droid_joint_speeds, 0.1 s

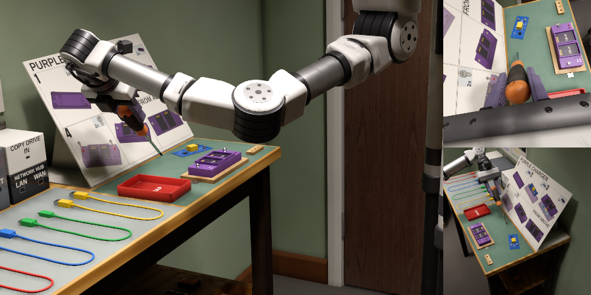R joints -55 73 67 79 68 102 75, 767 47 142, -18 -66 -73, -97 26 1, 33. Torso joints 614. Camera 292 1515 518, 18 -94 -29, -98 -18 -5

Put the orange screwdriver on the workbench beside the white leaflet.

[0.02, 0.10, 0.29, -0.26, -0.23, -0.14, 0.31, 0.78, -0.005]
